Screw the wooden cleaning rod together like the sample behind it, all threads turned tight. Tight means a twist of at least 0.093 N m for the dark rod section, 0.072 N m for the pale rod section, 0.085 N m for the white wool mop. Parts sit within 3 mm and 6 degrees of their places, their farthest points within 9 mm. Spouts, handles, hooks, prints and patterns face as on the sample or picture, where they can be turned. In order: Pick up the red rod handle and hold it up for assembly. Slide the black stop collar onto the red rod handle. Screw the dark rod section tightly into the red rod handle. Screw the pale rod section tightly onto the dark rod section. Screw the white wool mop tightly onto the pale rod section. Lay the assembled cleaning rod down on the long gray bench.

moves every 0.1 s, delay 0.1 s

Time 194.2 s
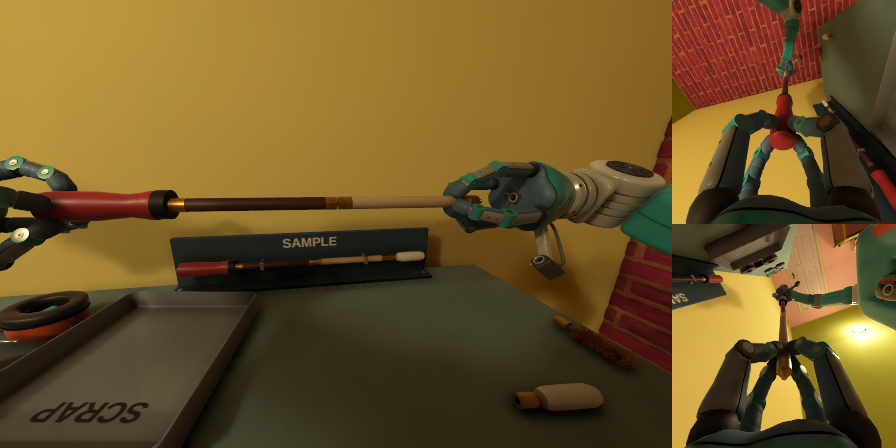C515 R535510316401501486503405469007t500489622i511500622m500509621r491500621e617534262 L435512301599498515508591460021t500514621i515500621m500480622r482500622e359471237

R501497501450501492500 L499499500559498509500t498481488i467491472m493544459r543493459
R501498500450501492500e516479503 L499499500559498509500t498481488i467491472m493544459r543493459
R501498499450501492500t500531473i459499456m501462460r538499461 L499499500559498509500t498481488i467491473m493544459r543493459
R501499500450501492500 L499499501559498509500t498481488i467491473m493544459r543493459e498508496
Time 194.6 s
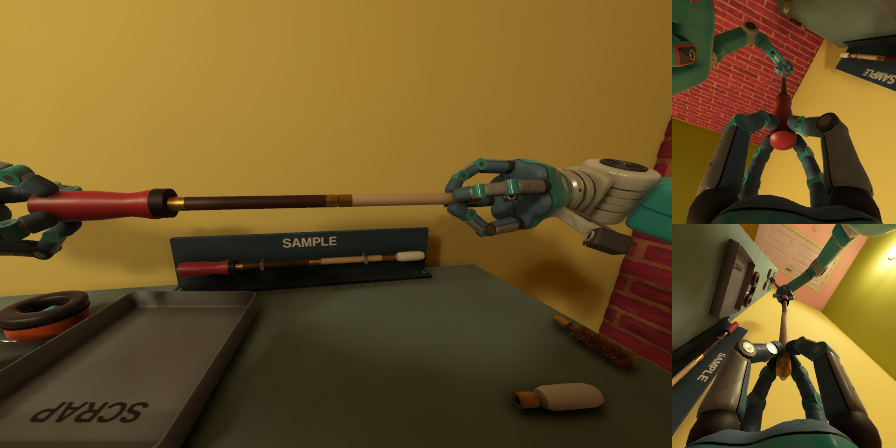C515 R535509316401502486492410542007t500489622i511500622m500509621r491500621e624526263 L435512301599498515495589545021t500514621i515500621m500480622r482500622e358476235

R501499500450501492500e508488501 L499499501559499509500t498481488i467491473m493544459r543493459
R501499499449501492500e503496500 L499498501559499509500t498481488i467491473m493544459r543493459
R501499499449501492500e501499500 L499498500559498508500t498481488i467491473m493544459r543493459
R501498499449501491500i459499456m501462461r538499461e500501499 L499497500560498508500t498481488i467491473m493544459r543493459
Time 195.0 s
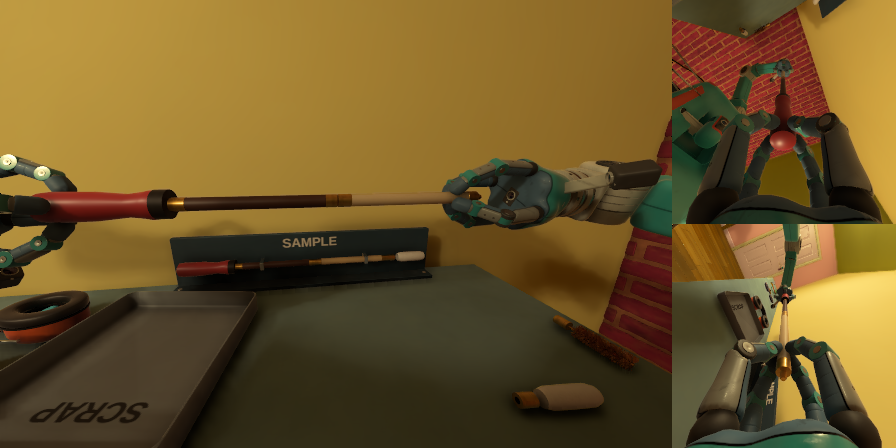C515 R535510316401501486486464592007t500489622i511500622m500509621r491500621e627521264 L435512302599498514487522597021t500514621i515500621m500480622r482500622e357481234

R501498499450501492500i459499456m501462461r538499461e500500500 L499497500559498509500t498481488i467491473m493544459r543493459
R501499499450500492500t501531473i459499456m501462461r538499461e501499500 L499497500558498509500t498481488i467491473m493544459r543493459
R501500499450500492500t501531473i459499456m501462461r538499461e500500500 L499497499558498508500t498481488i467491473m493544459r543493459
R501500499450500492500t501531473i459499456m501462461r538499461e499503498 L499497498559498508500t498481488i467491473m493544459r543493459
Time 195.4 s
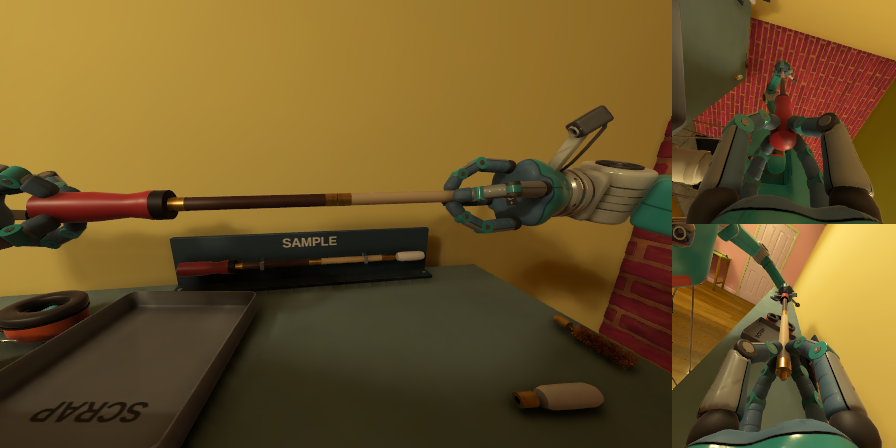C515 R535509316401501485487538592007t500489622i511500622m500509621r491500621e627520264 L435511302599498514487439578021t500514621i515500621m500480622r482500622e356486231

R501501499453501493500t501531473i459499456m502462461r538499461e499503498 L499498498556499508500t498481488i467491473m493544459r543493459
R502502499459501494500t501531473i459499456m502462461r538499461e500502498 L500498499548499507500t498481488i467491473m493544459r543493459
R502502499465500495500i459499455m502462460r538499461 L499498499541499505500t498481488i467491473m493544459r543493458
R501501499470500496500t501531473i459499455m502462461r538499461e499502499 L499498499535499504500t498481488i467491473m493544459r543493458
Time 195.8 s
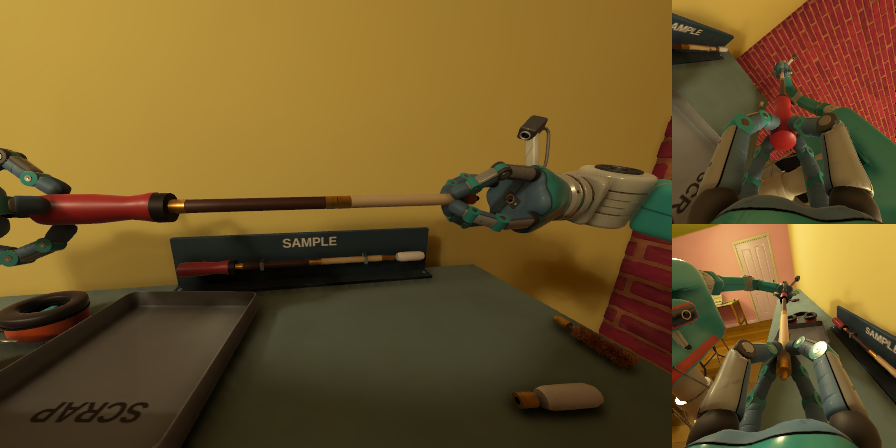C515 R535511316401500486493587549007t500489622i511500622m500509621r491500621e627521264 L435511302599498514496401513021t500514621i515500621m500480622r481500622e356491229

R501500499472500496500t501531473i459499455m502462461r538499461e498504499 L499498499533499504500t498481488i467491473m493544459r543493458
R501501499472499496500t501531472i459499455m502462461r538498461e498505498 L499498498532499504500t498481488i467491473m493544459r543493459
R502500499472499496500t501531473i459499455m502462461r538498462e499502499 L500498498533499504500t498481488i467491473m493544459r543493459
R501499499473500496500t501531473i459499455m502462461r538498462e499502499 L500498499533499504500t498481488i467491473m493544459r543493459
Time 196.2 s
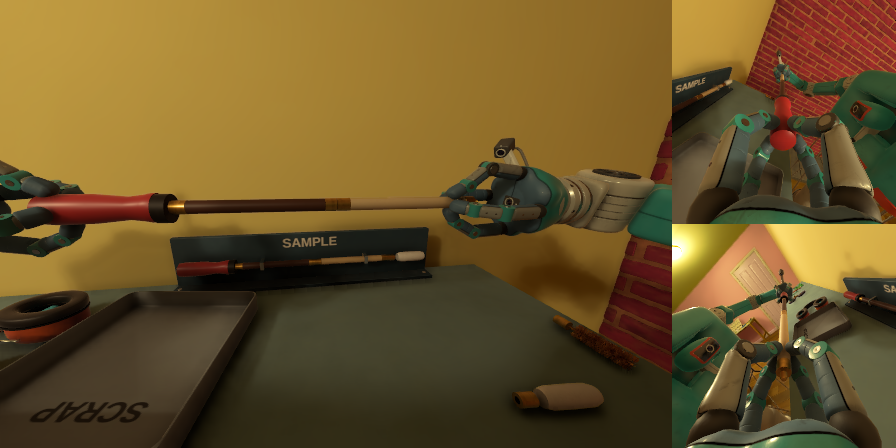C515 R535511316401500485498600508007t500489622i511500622m500509621r491500621e626522264 L435511301599498514503406465021t500514621i515500621m500480622r481500622e357496227

R501499499473500496500t501531472i459499455m502462461r538498462 L499499499533500504500t498481488i467491473m493544460r543493459
R501499499472500496500t501531472i459499454m502462461r538498461e501498500 L499499498532500504500t498481488i467491473m493544459r543493459
R501498500472500495500t501531472i459499454m502462461r538498461e500500500 L500499498532500504500t498481488i467491473m493544459r543493459
R502498499473499495500t501531472i459499454m502462461r538498461 L500499498532500504500t498481487i467491473m493544459r543493458e504517497
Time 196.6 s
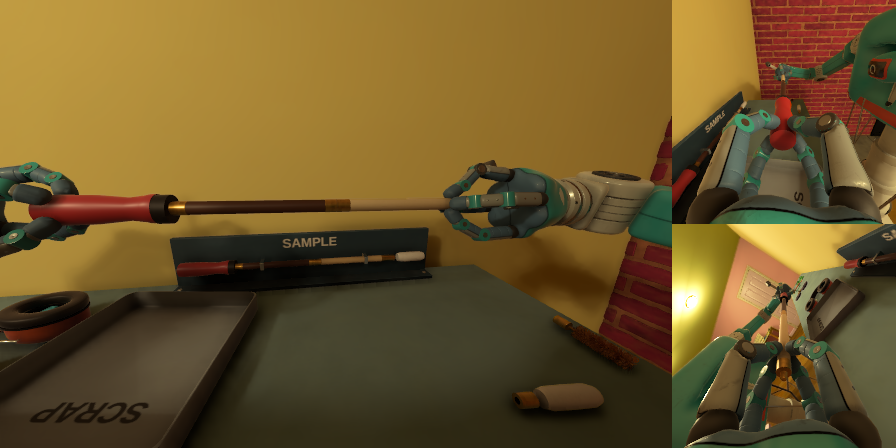C515 R535512316401499486504594467007t500489622i511500622m500509621r491500621e627522263 L435511301599498514509434425021t500514621i515500621m500480622r481500622e357501226

R502498499473499496500t501531472i459499454m502462461r538498462 L500499498532500504500t498481487i467491473m493544459r543493458e507526495
R501499499473500496500t501531472i458499454m502462461r537498462 L499499499533500504500t498481487i467491473m493544459r543493458e511535494
R501499499473500496500t501531472i458499454m502463461r537498462 L499499499533499504500t498481488i467491473m493544459r543493459e516540495
R501499499472500496500t501531472i458499454m502463462r537498462 L499499498532499504500t498481488i467491473m493544459r543493459e520541497
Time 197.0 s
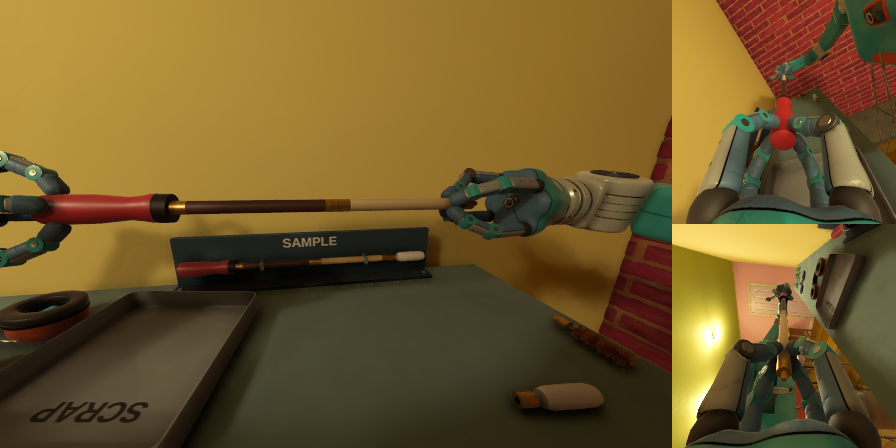C515 R535511316401499486509573433007t500489622i511500622m500509621r491500621e628519264 L435511301599498514513478403021t500514621i515500621m500480622r482500622e360510224

R502498499473500496500t501531472i458498454m502463462r537498462 L499499498531500504500t498481488i467491473m493544459r543493459e523540499
R502498499474500496500t501531472i458498454m502463462r537498462 L500499499531500504500t498481488i467491473m493544459r543493459e534548504
R502498500477500496500t501531472i458498454m502463462r537498462 L499499499528500504500t498481488i467491473m493544459r543493459e548555510
R502499500484500497500t501531472i459498455m502462462r538498462 L499500499519500503500t498481488i467491473m493544459r543493459e544543511
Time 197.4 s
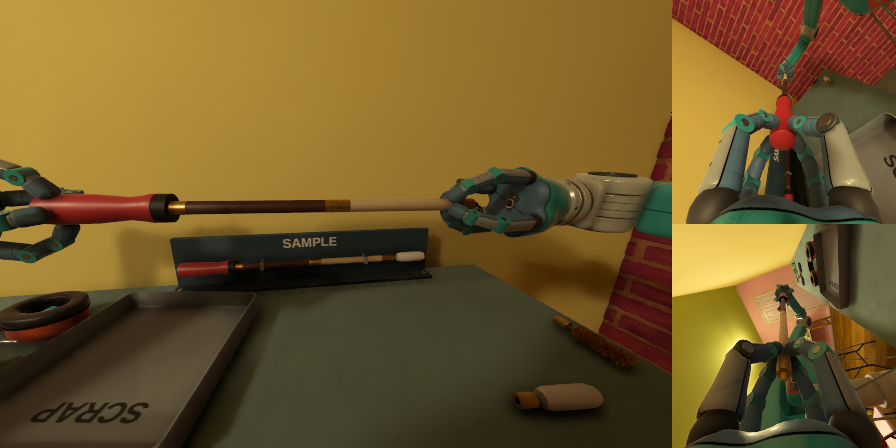C515 R535511316401499486513541410006t500489621i510500622m500509622r490500622e630514265 L435511301599498514514524404021t500514621i516500621m500480622r482500622e370529224

R500499499505500501500t501531472i459498454m502462461r538498461 L500498500494500498500t498481488i466491472m493544459r542493459e486485497
Rt501531472i459498454m502462461r538498461 Lt498481488i466491472m493544459r542493459
R499498498t501531472i459498454m502462461r538498461 Lt498481488i466491472m493544459r542493459
Rt501531472i459498454m502462461r538498461 Lt498481488i467491472m493544459r543493459
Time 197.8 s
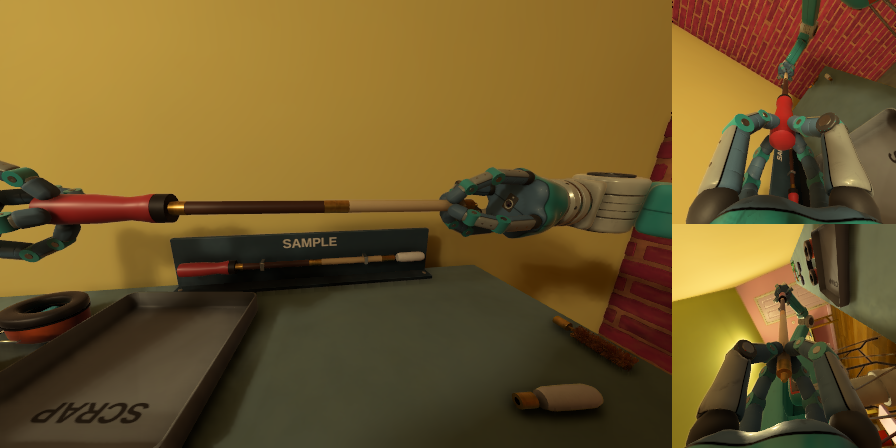C515 R534512316401500486513542410006t500489621i510500622m500509622r490500622e631514265 L435511301599498515515523404021t500514621i515500621m500480622r482500622e372531224

Rt501531472i459498454m502462461r538498461 L502498499t498481488i467491472m493544459r543493459
R500498499499500500500t501531472i459498454m502462461r538498461 L500498498501500500500t498481488i467491472m493544459r542493459e503503501
R500498499496500500500t501531472i459498454m502462461r538498461 L500499498504500500500t498481487i467491472m493544459r542493459e511512503
R501499499494500499500t501531472i459498454m502462461r538498461 L501499499506500501500t498481487i467491472m493544459r542493459e516516504
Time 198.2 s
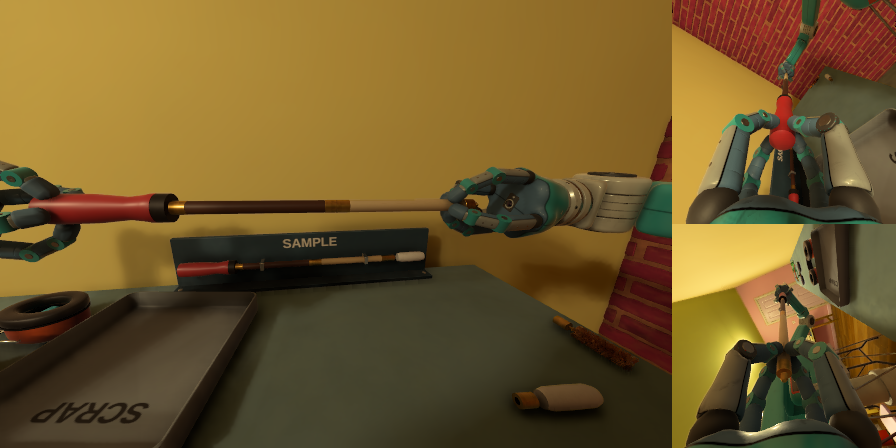C515 R535512316401499486513541410006t500489621i510500622m500509622r490500622e631514265 L435511301599498515515524404021t500514621i515500621m500480622r482500622e373532224

R501499500t501531472i459498454m502462461r538498461 L500499500505500501500t498481488i466491472m493544459r542493459
R500498499498500500500t501531472i459498454m502462461r538498461 Lt498481488i466491472m493544459r542493459
Rt501531472i459498454m502462461r538498461 Lt498481488i466491472m493544459r542493459
Rt501531472i459498454m502462461r538498461 Lt498481488i466491472m493544459r542493459
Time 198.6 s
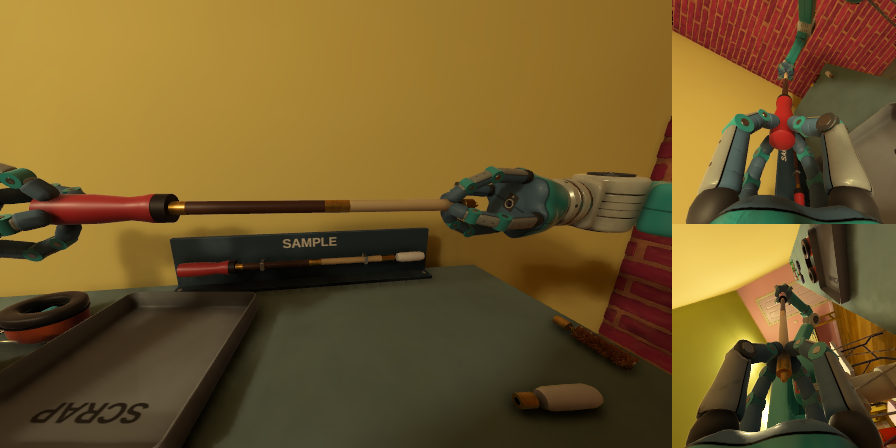C515 R535512316401499486513536408006t500490621i510500622m500509622r490500622e631513265 L435511301599498515515529405021t500514621i516500622m500480622r482500622e377536225

Rt501522484i468498474m502471478r529498478 Lt498481488i466491472m493544459r542493459
R501499500t500506497i491499495m501492496r508499496 Lt498481488i466491472m493544459r542493459
Rt500499500i501500500m500501500r499500500 Lt498481488i466491472m493544459r542493460
R501498499t500498500i502500500m500502500r498500500 Lt498481488i466491472m493544459r542493460
R501498499t500497499i503500499m500502499r498500499 Lt498481488i466491472m493544459r542493460
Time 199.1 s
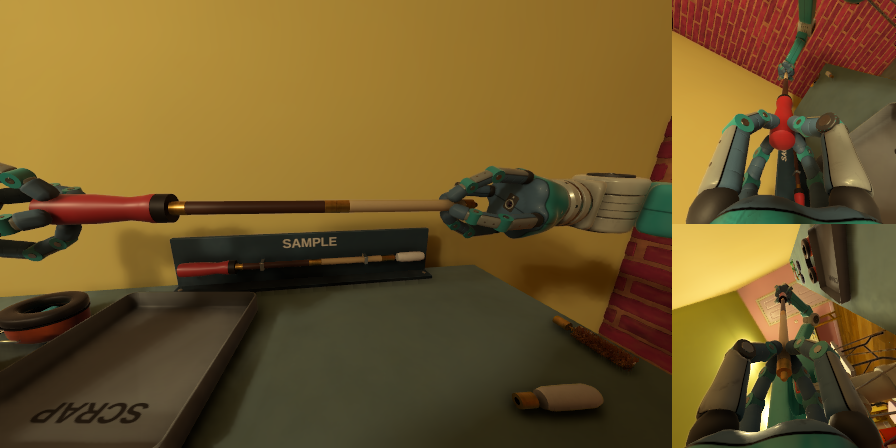C515 R535512316401499486513536408011t500488622i512500623m500512623r488500623e631513265 L435511301599498515515529405021t500514621i516500621m500480622r482500622e377536225

R502499499t500495499i505500499m500506499r494500499 Lt498481488i466491472m493544459r542493460
R506499499501500499500t500485501i516500500m500517500r484500500 L500499499498501500500t498481488i466491472m493544459r542493460e502502501
R512499499503500498500t500478502i527500500m500524500r477500501 L500499499492501499500t498481488i466491472m493544459r542493460e505504502
R518500498506500497500i524500500m500519501 L499498499482500497500t498481488i466491472m493544459r542493460e504503501
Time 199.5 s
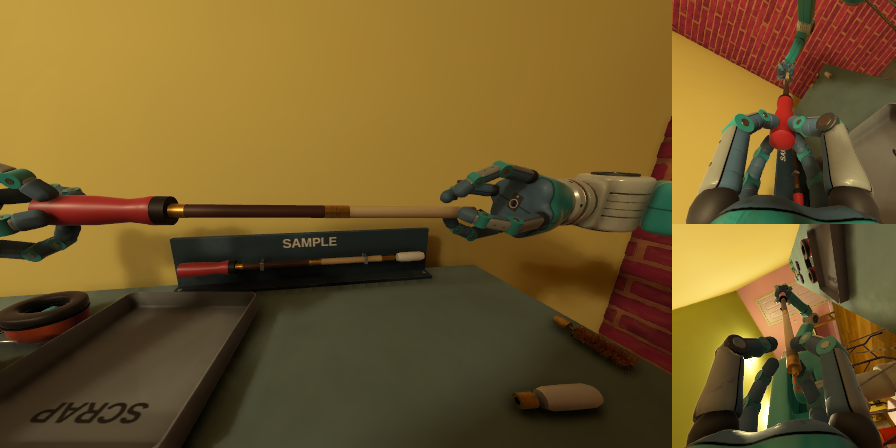C515 R537512316401500486513537408031t500478622i522500622m500521622r479500622e631512265 L435511301599498514514527405021t500514621i516500622m500480622r482500622e377536225

R522501496508500495500i512500500 L498497499466500494500t498481488i466491471m493545459r542493460
R522502494511500493500i502500500 L498498498453501492500t498481488i466491471m493545459r542493460
R518501494515499491500i498500501 L497498499447501491500t498481488i466491471m493545459r542493460
R514502493518497490500 L497498499445501490500t498481488i466491471m493545459r542493460
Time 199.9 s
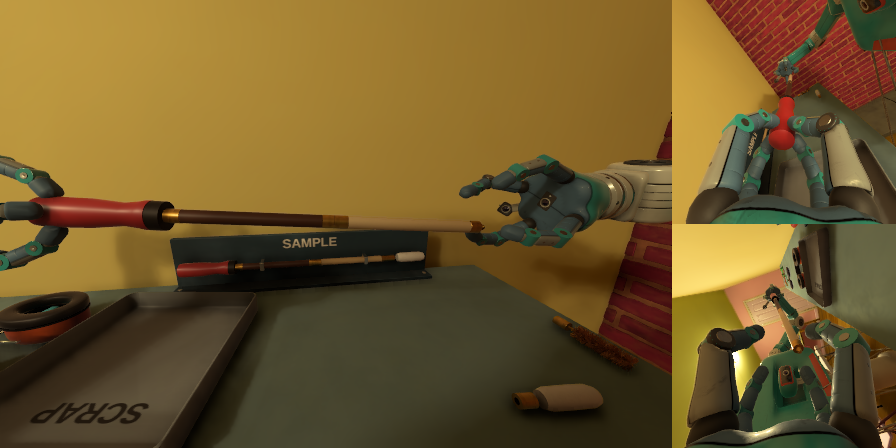C515 R545513315401511487517548414059t500463623i538500623m500536623r464500623e636508261 L434511301599498514513472405021t500514621i516500622m500480623r482500622e375534224

R512502492519497489500 L497498499444501490500t498481488i466491471m493545459r542493461
R511502492519497488500 L497498499444501490500t498481488i466491471m493544459r542493461
R510502492519496488500 L497498498444501491500t498481488i466491471m493544459r542493461e482476497
R509503492519494488500 L497498499445501491500t498481488i466491471m493544459r542493461
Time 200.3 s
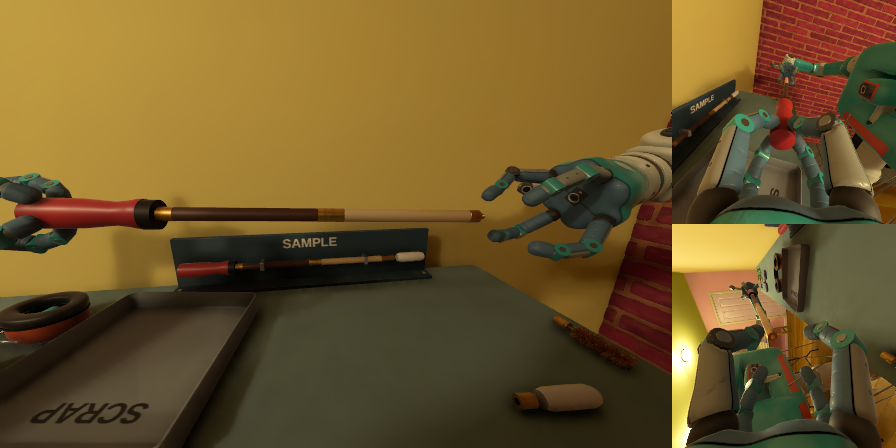C515 R551515312406531488530566431060t500463623i537500623m500536623r464500623e640500257 L433511301599497514503410457021t500514621i516500622m500480622r482500622e368526223

R508503492519493488500 L496498499445501491500t498481487i466491471m493544459r542493460
R507503492518492488500 L497498499445501491500t498481487i466491471m493544459r542493460
R506504492517492488500 L497498498445501491500t498481487i466491471m493544460r542493460
R505503492517491488500 L497498499445501491500t498481487i466491472m493544460r542493460
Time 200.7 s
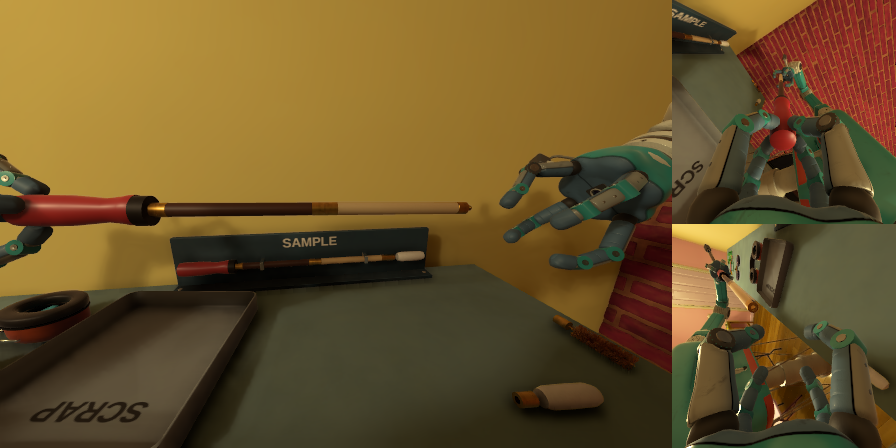C515 R554517308414551490550574455060t500463623i537500623m500536623r464500623e642492255 L431511300599497514492408538021t500515621i515500621m500480622r482500622e361515222

R505503492517490488500 L497498499444501490500t498481487i467491472m493544460r543493460
R505504493516489487500 L497498499444501490500t498481488i467491473m493544460r543493459e492474502
R505505493515489487500 L497498498445502491500t498481488i467491473m493544460r543493458
R504505492515488487500 L497498499445502491500t498481487i467491473m493544459r544494456
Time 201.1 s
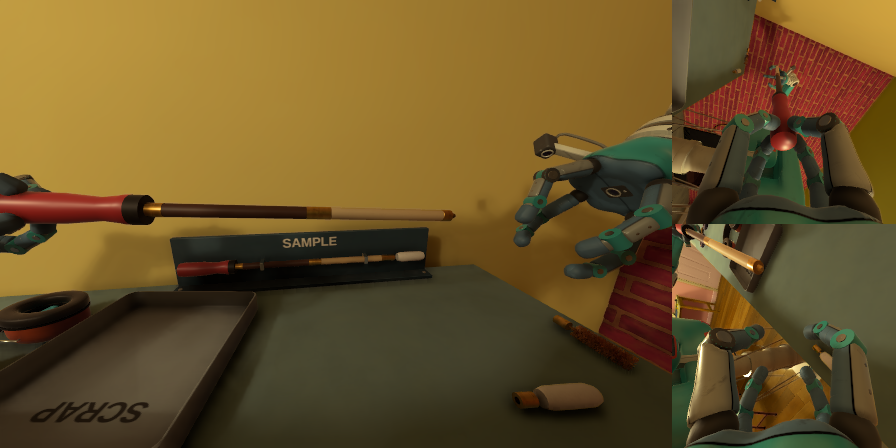C515 R556520306427568493568571482060t500463623i537500623m500536623r464500623e643487255 L430511300599497515485467593021t500514621i515500621m500480622r481500623e357504223

R503505492514488487500 L497499499445502491500t498481487i467491473m493544459r544494456
R503505492513487487500 L496498499445501491500t498481487i467491473m493544459r544493457
R504506493512486487500 L496498499445501491500t498481488i467491473m493544459r543493457
R503506493512485486500 L497498499444502491500t498482488i467491473m493544459r544493457
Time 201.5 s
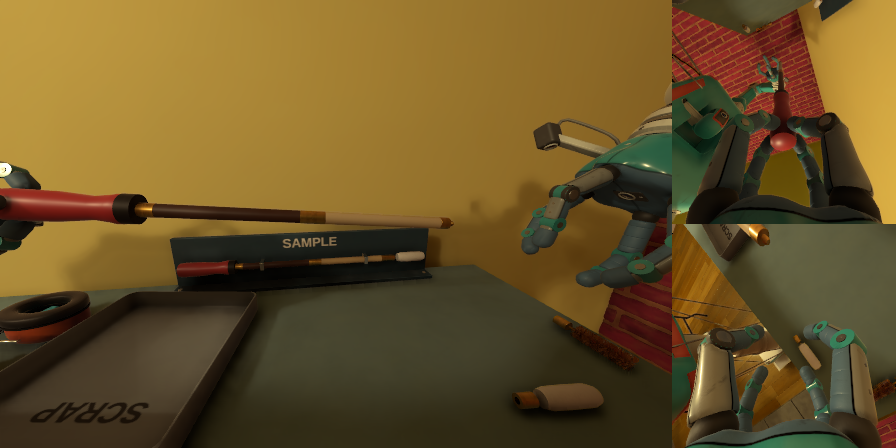C515 R558523303443582496582557510060t500463623i537500623m500536623r464500623e643483256 L428511300599497516488548587021t500514620i515500621m500480622r481500623e356495224

R502506493511485486500 L497498499444502491500t498482488i467491473m493545459r544494456
R502507493510485486500 L497498499444502491500t498482489i467491474m493545459r544494456
R502509493509484486500 L497498498444502491500t498482489i467491474m493545459r544494456
R502509493508484486500 L497498498445501491500t498482489i468491474m494546455r544494456
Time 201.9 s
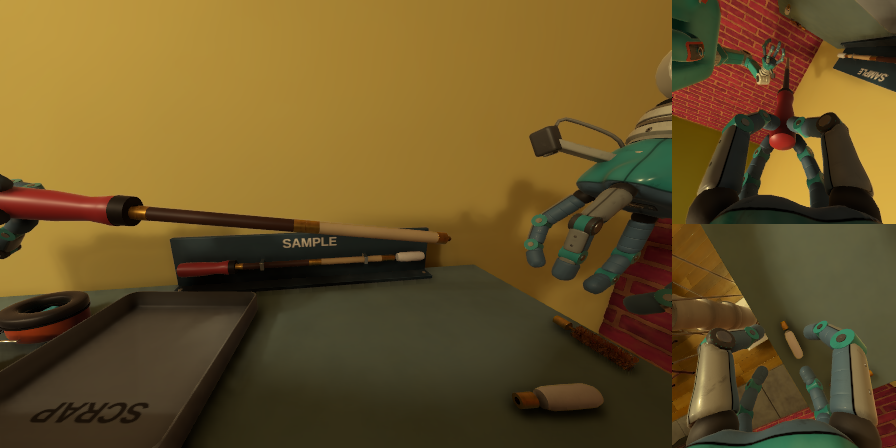C515 R560527300463593499586535537060t500463623i537500623m500537623r464500623e641483260 L427511300599498515499597522021t500514620i515500621m500479623r481500623e355488225

R502510494507484486500 L497498499445501491500t498482489i468491474m494546453r544494455
R502511494506484486500 L497498499444502491500t498482489i468491474m494546455r544494456
R501513494506483486500 L497498499444502491500t498482489i468491474m493545457r543493459
R501514495505484487500 L497498499444502491500t498482489i467491474m493545457r543493459
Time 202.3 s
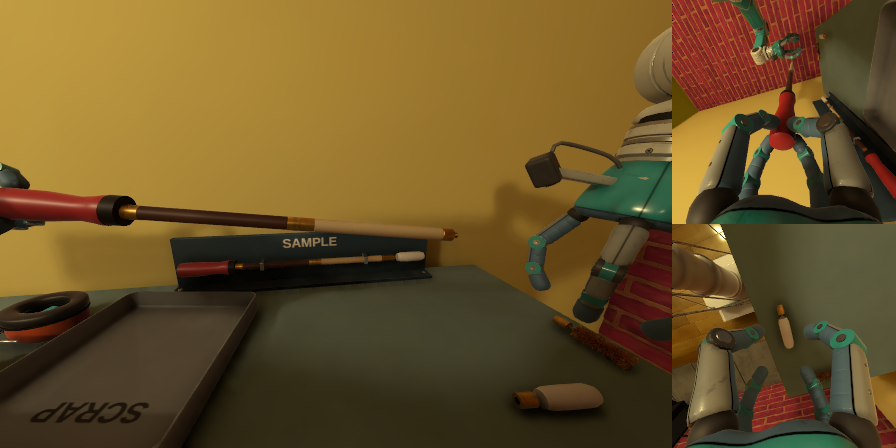C515 R561532298483598502579513559060t500463623i537500623m500537623r464500623e637486267 L425511300599498514509582444021t500514620i515500621m500479623r482500622e355483227

R500516495503487489500 L497499499444501491500t498482489i467491474m493545456r543493459e501488506
R500517496502491491500 L497498499444501491500t498482489i467491473m494546455r543493459
R501515498501494494500 L497498499444501491500t498482489i467491473m493545456r542493460
R501511498501496497500 L497499499449502491500t498482489i466491472m493545457r542493460
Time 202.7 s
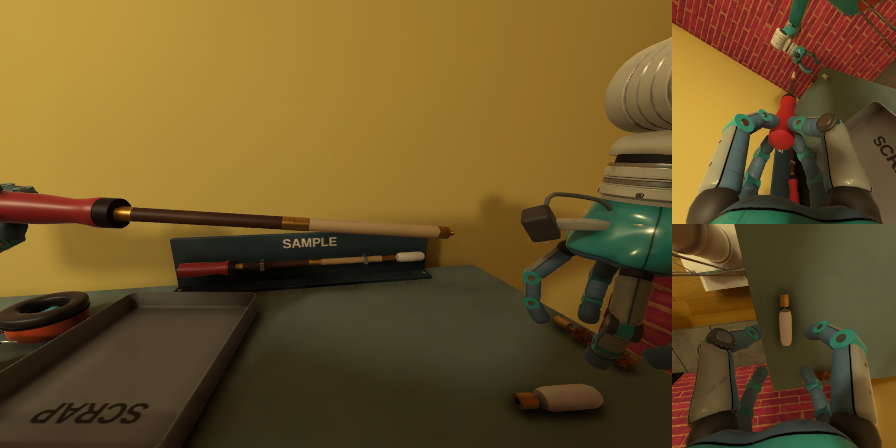C515 R561540296498600505569498573060t500463623i537500623m500537623r464500623e632491273 L424511299599499514514512402021t500514620i516500622m500479623r482500622e356478229

R500505498 L498498499464501493500t498482489i466491472m493545457r542493460e502492504
R500501499 L499498499477501496500t498482488i466491471m494545455r542493460
L500498499483501497500t498482488i466491471m494545456r542493460
R500499500 L500499499484500496500t498482488i466491471m493545457r542493460e502492504
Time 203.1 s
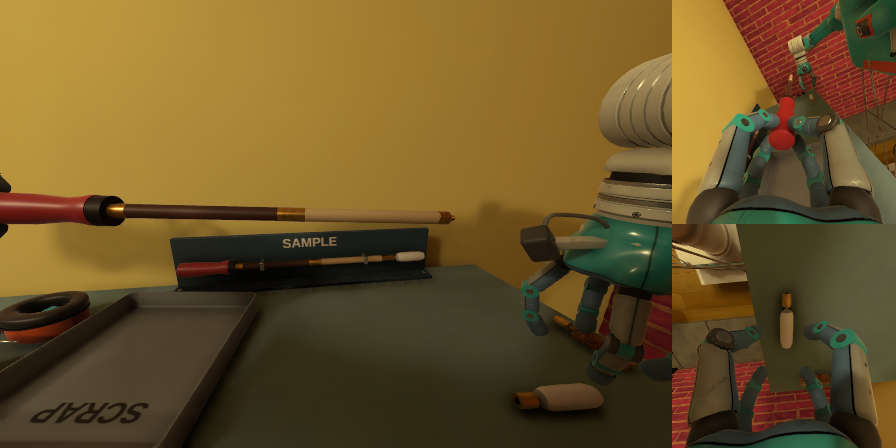C515 R561542296499600506567496574060t500463623i537500623m500537623r464500623e632493274 L423511299599498514512463408021t500514620i516500622m500480623r482500622e356475230

R500500500 L500499499484500496500t498482488i466491471m493545457r542493460e506482513
R500500499 L500498499486501497500t498482488i466491471m493545457r542493460e508476515
L500498499488501498500t498482488i466491471m493545457r542493460e509477515
L499498499493500498500t498482488i466491471m493545457r542493460
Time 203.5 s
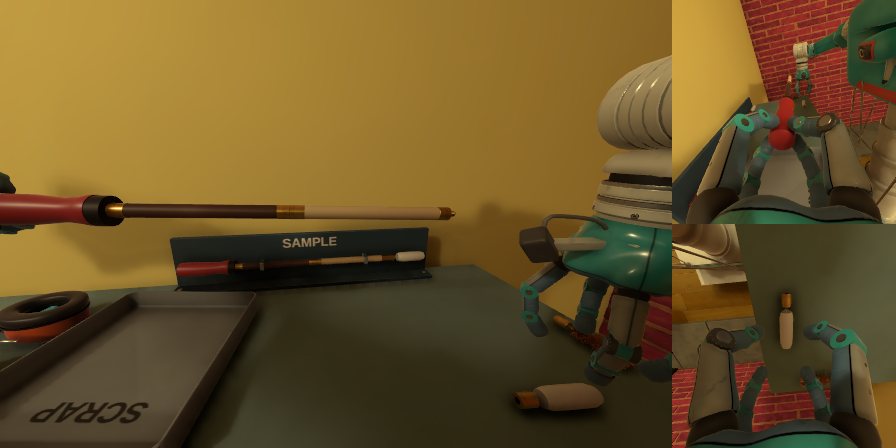C515 R561543296499600506567497574060t500463623i537500623m500537623r464500623e632494274 L423511299599498513510443419021t500514620i516500622m500480623r482500622e358468235

Lt498482488i466491471m493545457r542493460
L500499499t498482488i466491471m493545457r542493460
Lt498482488i466491471m493545457r542493460
Rt500503500i497500500m500497500r502500500 Lt498482488i466491471m493545457r542493460
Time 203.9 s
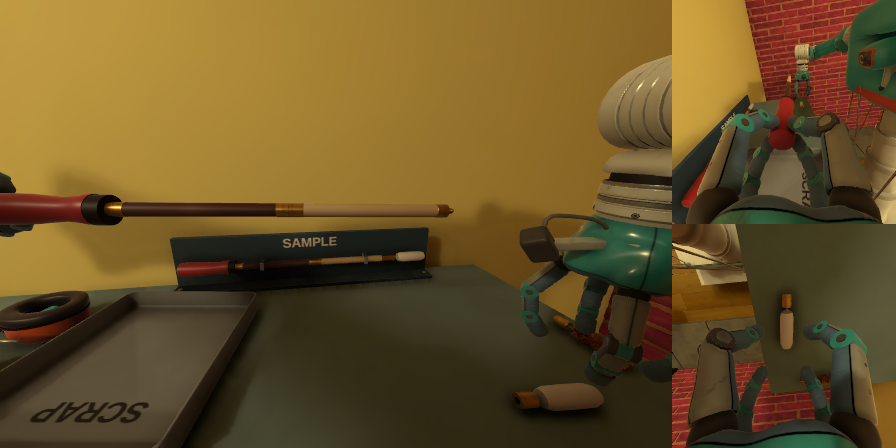C515 R561543296499600506567497574060t500463623i537500623m500537623r464500623e632493274 L422511299599498514510439421021t500514620i516500622m500480623r482500622e360465237

R500502500t500503499i495500499m500495499r504500499 Lt498482488i466491471m493545457r542493460
R500507500t500515496i479500494m500479494r521500494 Lt498482488i466491471m493545457r542493460
R499515501t500503500i497500500m500497500r503500500 Lt498482489i466491471m493545458r542493461
R499522502500499499500t500513497i482500494m500483495r517500495 Lt498482488i466491471m493545457r542493461
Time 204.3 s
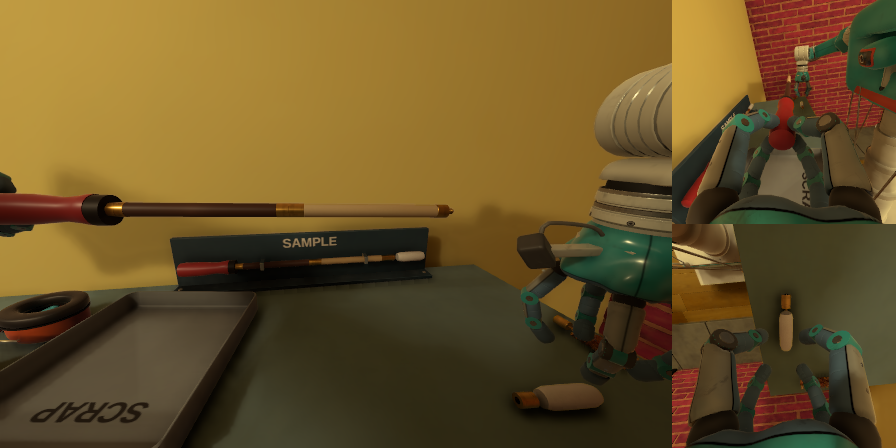C515 R561545296499600506567496574040t500472621i526500621m500526621r474500621e632494274 L422511299599498514510439421021t500514621i516500622m500480623r482500622e360465237

R499525502t500495502i507500503m500507503r493500503 Lt498482488i466491471m493545457r542493461
R499525502i507500502m500507502 Lt498482488i466491471m493545457r542493461
R499522501 Lt498482488i466491471m493545457r542493461
R499517501 Lt498482488i466491471m493545457r542493461
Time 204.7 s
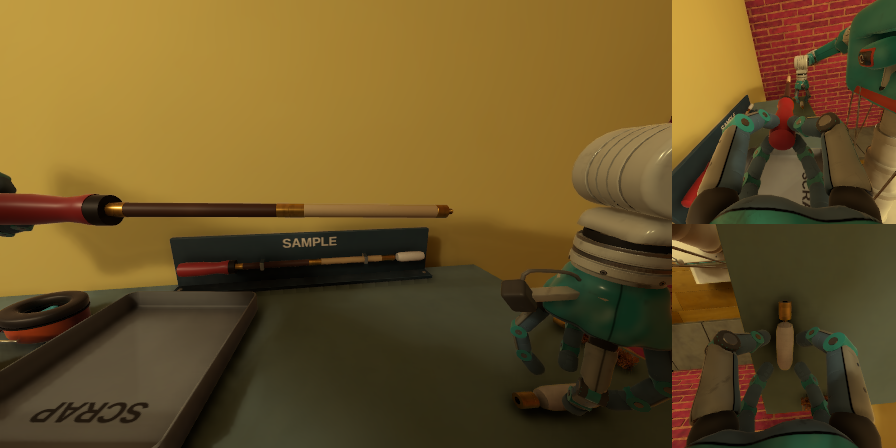C515 R561556298500600505566496575045t500470623i528500623m500528623r471500623e630501273 L422511299599498514510439421021t500514621i516500622m500480623r482500622e360465237

R499510500 Lt498482488i466491471m493545457r542493461
R500505500 Lt498482488i466491471m493545457r542493461
Lt498482488i466491470m493545457r542493461
Lt498482488i466491470m493545457r542493461
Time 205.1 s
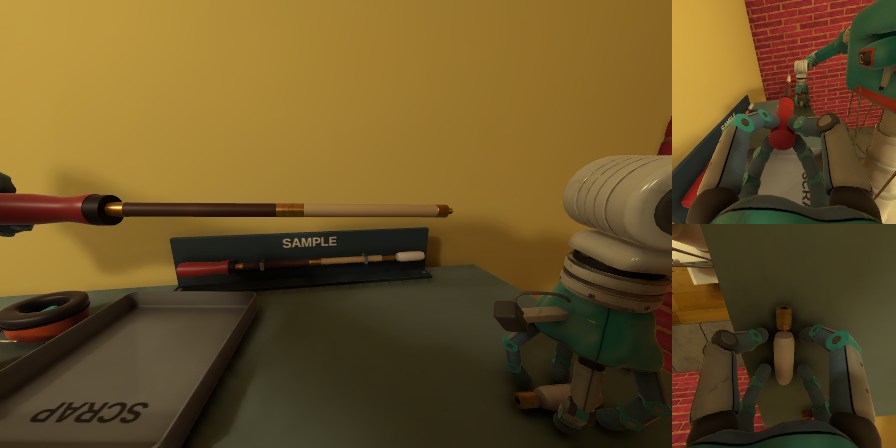C515 R561561298500600506566496575050t500468623i531500623m500531623r469500623e630504273 L422511299599498514510439421021t500514621i516500622m500480623r482500622e360465237

Lt498482488i466491470m493545457r542493461
Lt498482488i466491470m493545457r542493461
Rt500503500i498500500m500498500r503500500 Lt498482488i466491470m493545457r542493461
Rt500511500i489500500m500489500r511500500 Lt498482488i466491470m493545457r542493461
Rt500512500i488500500m500488500r512500500 Lt498482488i466491470m493545457r542493461
Rt500512500i488500500m500488500r513500500 Lt498482488i466491470m494545457r542493461
Rt500512500i487500500m500488500r512500500 Lt498482488i466491470m494545457r542493461
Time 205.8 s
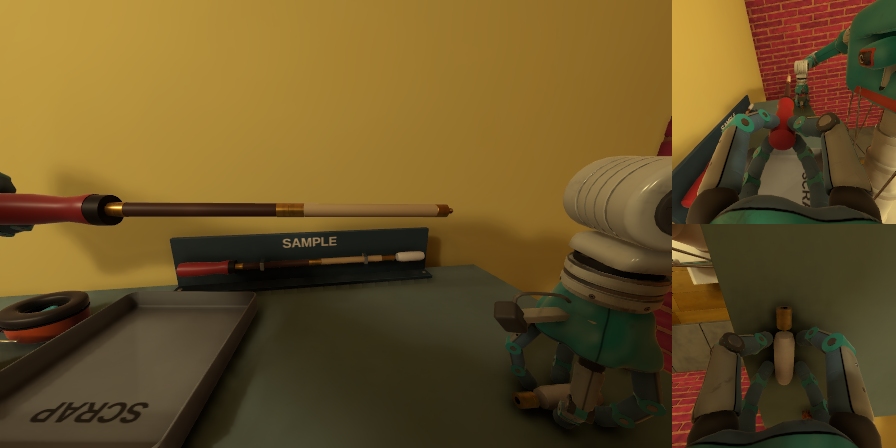C515 R561561298500600506566496575034t500477623i524500623m500524623r476500624e630504273 L422511299599498514510439421021t500514621i516500622m500480623r482500622e360465237

Rt500510494i484500492m500484492r516500492 Lt498482488i466491470m494545457r542493461
Rt500523484i467500476m500467476r533500476 Lt498482488i466491470m494545457r542493461
Rt500533472i456500456m500457457r543500456 Lt498482488i466491470m494545457r542493461
R500499499t500532475i458500460m500458461r542500460 Lt498482488i465491470m494545457r542493461
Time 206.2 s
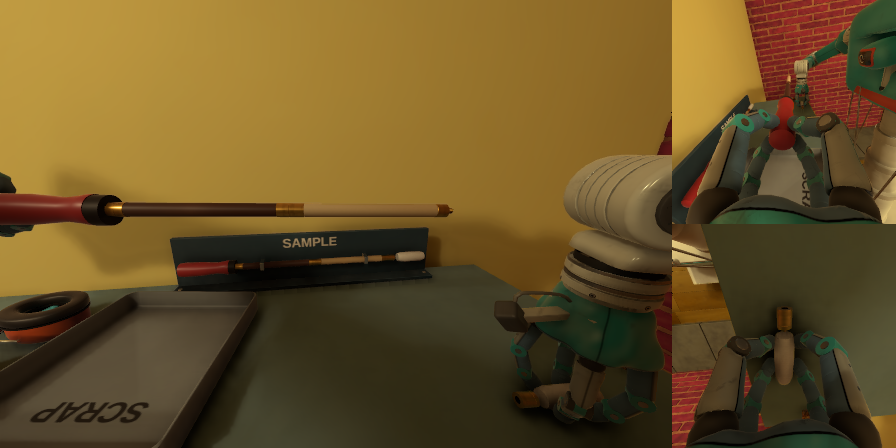C515 R561560298500600506566496575026t500481623i520500623m500520623r480500624e630504273 L422511299599498514510439421021t500514621i516500622m500480623r482500622e360465237

R500495499i459500462m500459463 Lt498482488i465491470m494545457r542493462
R500489499t500530477i459500463r541500462 Lt498482488i465491470m494545457r542493462
R501475501501500500500 Lt498482488i465491470m494545457r542493462
R501460504503499501500 Lt498482488i465491470m494545457r542493462
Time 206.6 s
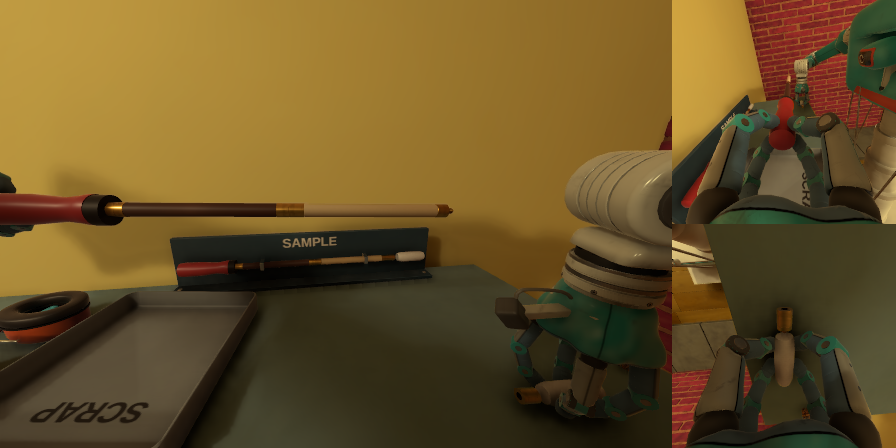C515 R561559298500600506566496575024t500482622i519500622m500519622r481500622e630503273 L422511299599498514510439421021t500514621i516500622m500480623r482500622e360465237

R500449508507499501500 Lt498482488i465491470m494545457r542493462
R500443512511498501500 Lt498482488i465491470m494545457r542493462
R498444517514498501500 Lt498482489i465491470m494545457r542493462
R496445521515497502500 Lt498482488i465491470m494545457r542493462
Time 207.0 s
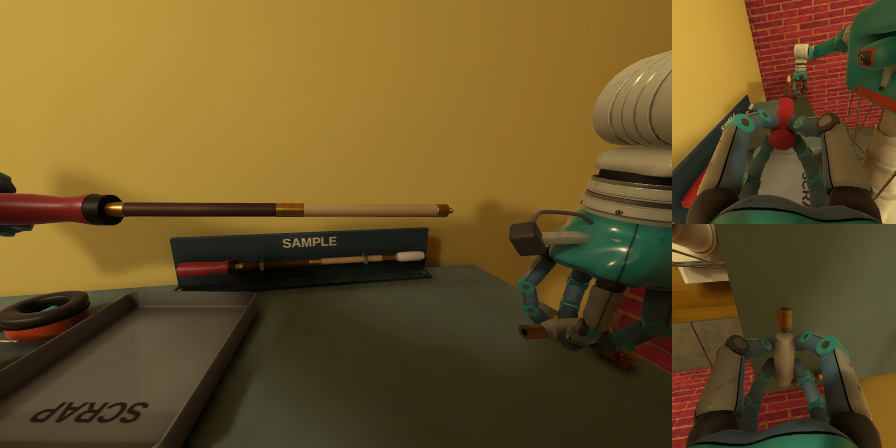C515 R561539302498599515565489575024t500482622i519500622m500519622r481500622e631492275 L422511299599498514510439421021t500514621i516500622m500480623r482500622e360465237

R492450523514498502500e495478509 Lt498482488i465491470m494545457r542493462
R487455523513498501500e489482515 Lt498482488i465491470m494545457r542493462
R479466519510498500500 Lt498482488i465491470m494545457r542493462
R475476513507499500500 Lt498482488i465491470m494545457r542493462
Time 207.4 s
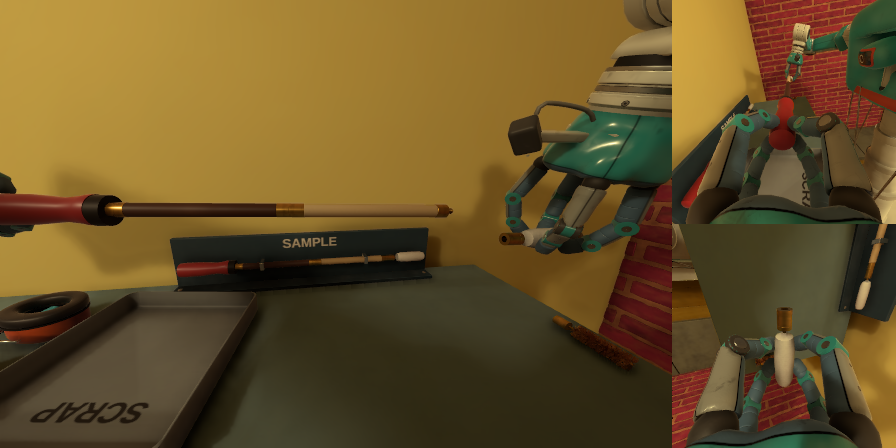C515 R557517312495593536563475574024t500482622i519500622m500519622r481500622e629483279 L422511299599498514510439421021t500514621i516500622m500480623r482500622e360465237

R477487506 Lt498482489i465491470m494545457r542493463
R481493501502500501500 Lt498482489i465491470m494545457r542493463
R488497499 Lt498482489i465491470m494545457r542493463
R495498499e496495503 Lt498482489i465491470m494545457r542493463
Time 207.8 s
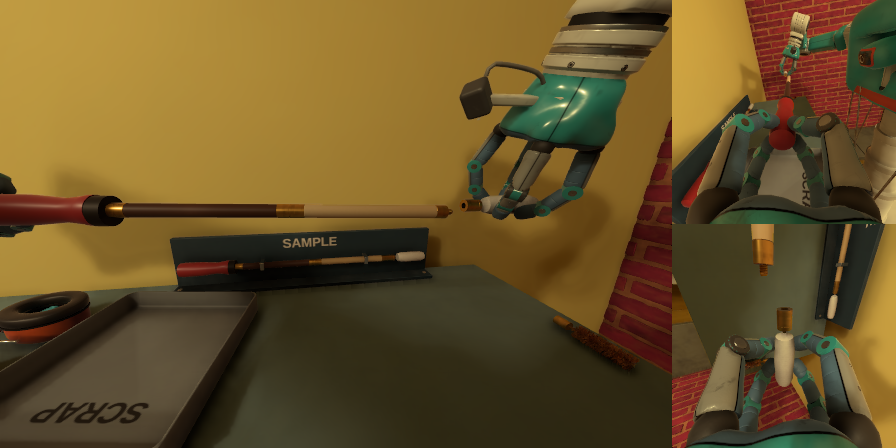C515 R548511315495591541562470573024t500482622i519500622m500519622r481500622e620482288 L422511299599498514510439421021t500514621i516500622m500480623r482500622e360465237

R499499499e499493500 Lt498481488i465491470m494545457r542493462
Lt498481488i465491469m494545457r542493462
Lt498481488i465492470m494545457r542493463
Lt498481488i465492470m494545457r542493463
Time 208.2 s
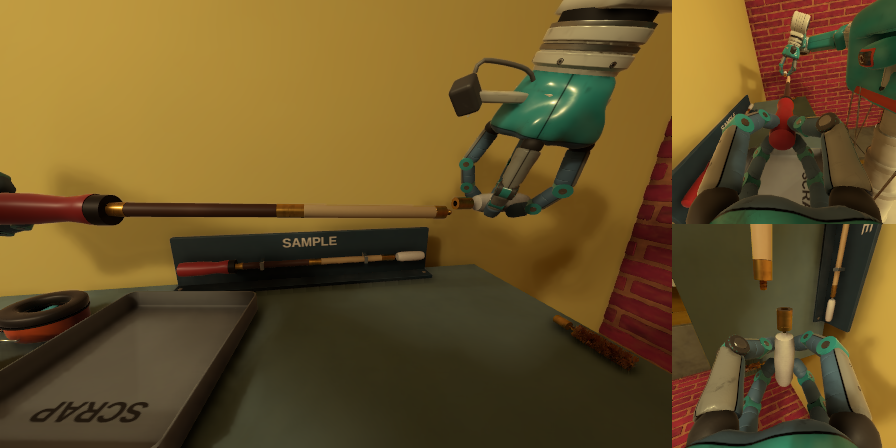C515 R546510315495591542562470572024t500482622i519500622m500519622r481500622e619480289 L422511299599498514510439421021t500514621i516500622m500480623r482500622e360465237

Lt498481488i465492470m494545457r542493463
Lt498481488i465492470m494545457r542493463
Lt498481489i465492470m494545457r542493463
R500500497 Lt498481488i465492469m494545457r542493463
R500500495500501500500 Lt498481488i465492469m494545457r542493463
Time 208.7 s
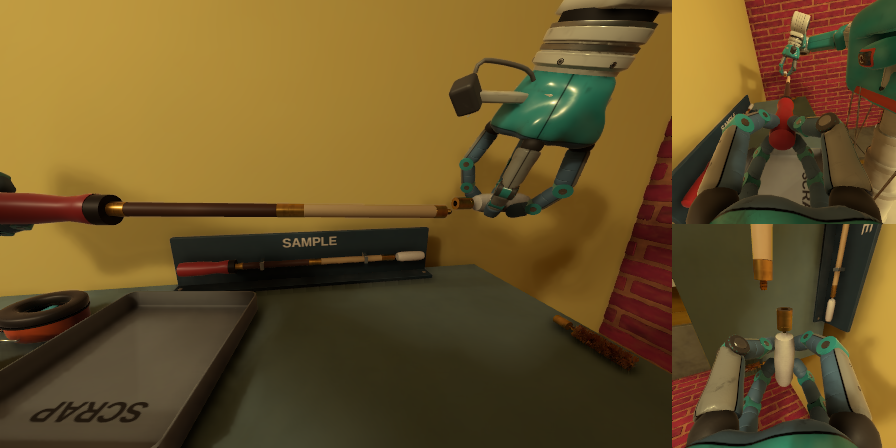C515 R546510315495591542562470572024t500482622i519500622m500519622r481500622e619480289 L422510299599498514510439421021t500514621i516500622m500480623r482500622e360465237

R500501494 Lt498481488i465492470m494545457r542493463
R498501494500501500500 Lt498481488i465492470m494545457r542493463
R497501494 Lt498481488i465492469m494545457r542493463
R497500494500501501500 Lt498481488i465492469m494545457r542493463
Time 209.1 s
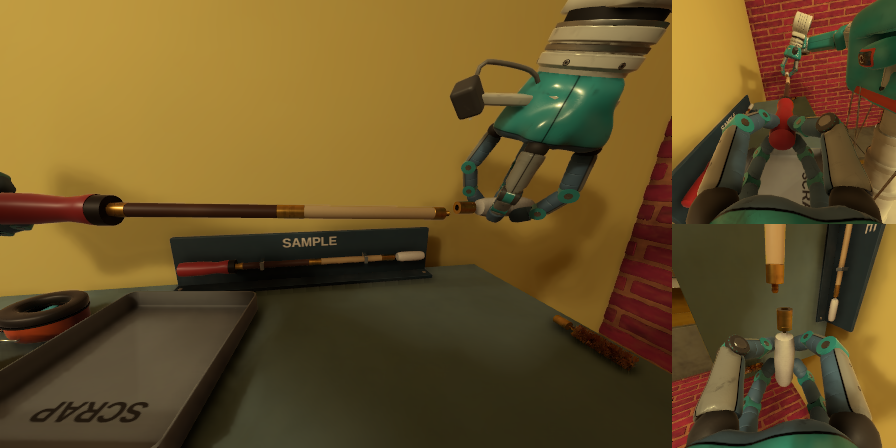C515 R546511313495591542563470572024t500482622i519500622m500519622r481500622e618481289 L422511299599498514510439421021t500514621i516500622m500480623r482500622e360465237

R497500493500501501500 Lt498481488i465492469m494545457r542493463
R496501493e497496502 Lt498481488i465492469m494545457r542493463
R495500495500501500500e497493503 Lt498481488i465492469m494545457r542493463
R495499498e496491503 Lt498481488i465492469m494545457r542493463
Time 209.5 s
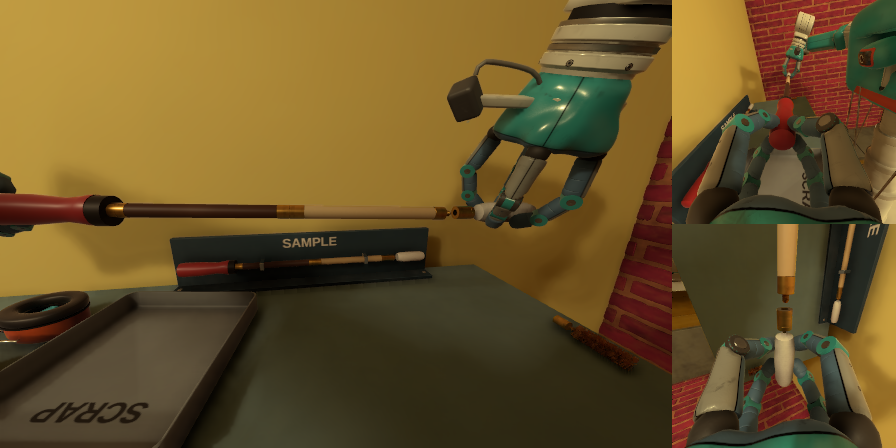C515 R544513311495591542564471571024t500482622i519500622m500519622r481500622e617481290 L422511299599498514510439421021t500514621i516500622m500480623r482500622e360465237

R496499499 Lt498481488i465492469m494545457r542493463e501499502
R497498499 Lt498481488i465492469m494545457r542493463
R496498499 Lt498481488i465492469m494545457r542493463
R495499498 Lt498481487i465492469m494545457r542493463
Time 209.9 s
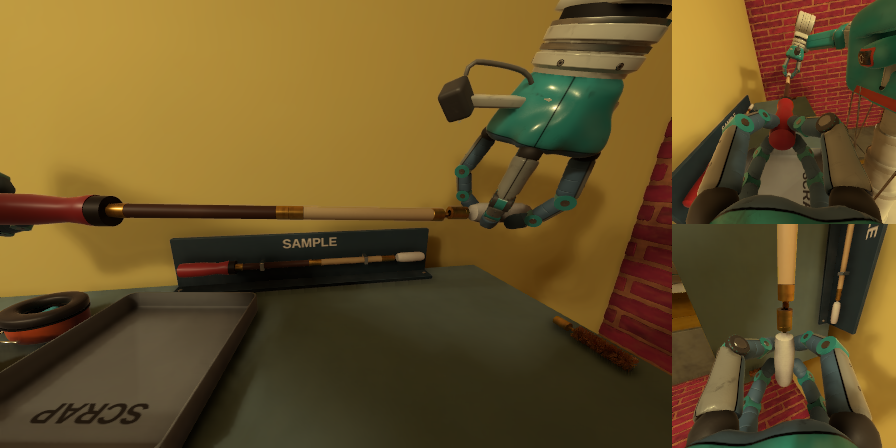C515 R542513311495591542565471570024t500482622i519500622m500519622r481500622e616478291 L422511299599498514510439421021t500514621i516500622m500480623r482500622e360464237

Lt498481487i465492469m494545457r542493463
Lt498481487i465492469m494545457r542493463
Lt498481488i465492469m494545457r542493464
Lt498481488i465492469m494545457r542493464
Lt498481488i465492469m494545457r542493464
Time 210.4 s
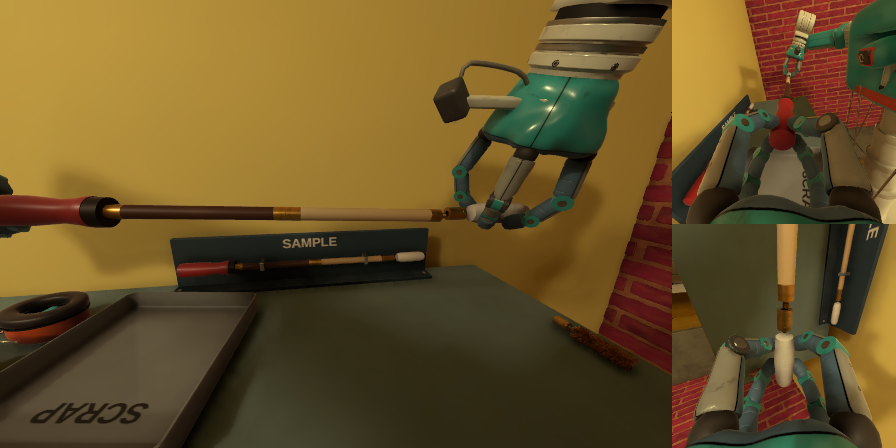C515 R542513311496591542565471570024t500482622i519500622m500519622r481500622e615478292 L422511299599498514510439421021t500514621i516500622m500480622r482500622e360464237

R499499499 Lt498481488i465492469m494545457r542493464
R502499499 Lt498481488i465492469m494545457r542493464
R504498499 Lt498481488i465492469m494545457r542493464
R505498500 Lt498481488i465492469m494545457r542493464
R504499500 Lt498481488i465492469m494545457r542493464
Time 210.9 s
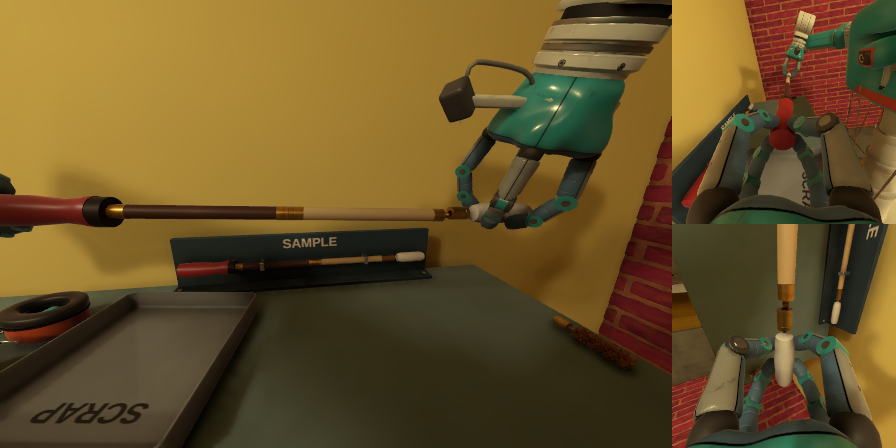C515 R543512311495591542565471570024t500482622i519500622m500519622r481500622e616478291 L422511299599498514510439421021t500514621i516500622m500480622r482500622e360464237

Lt498481488i465492469m494545457r542493464
Lt498481488i465492469m494545457r542493464
Lt498481488i465492469m494545457r542493464
Lt498481488i465492469m494545457r542493464
Lt498481488i465492469m494545457r542493464
Lt498481488i465492469m494545457r542493464
R500499500 Lt498481488i465492469m494545457r542493464
R500500501 Lt498481488i465492469m494545457r542493464
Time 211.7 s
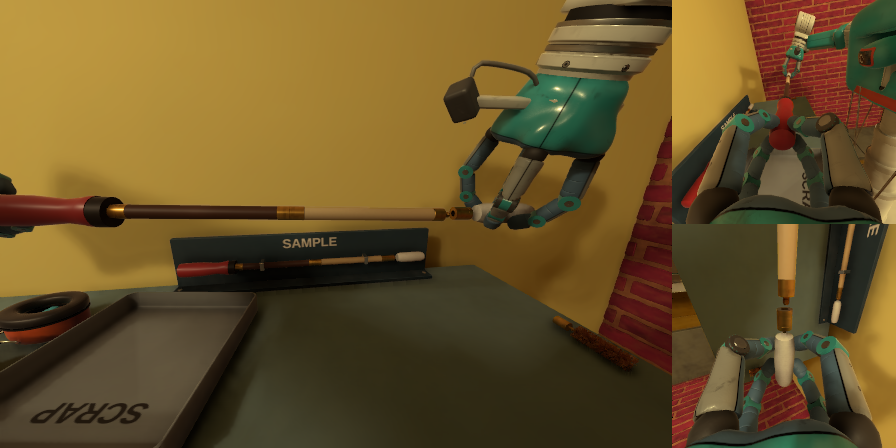C515 R544513311495591542565471570024t500482622i519500622m500519622r481500622e617478290 L422511299599498514510439421021t500514621i516500622m500480622r482500622e360464237

R499500501500499500500 Lt498481488i465492469m494545457r542493464
R497500499 Lt498481488i465492469m494545457r542493464
R496499498 Lt498481488i465492469m494545457r542493464
R496498498 Lt498481488i465492469m494545457r542493464
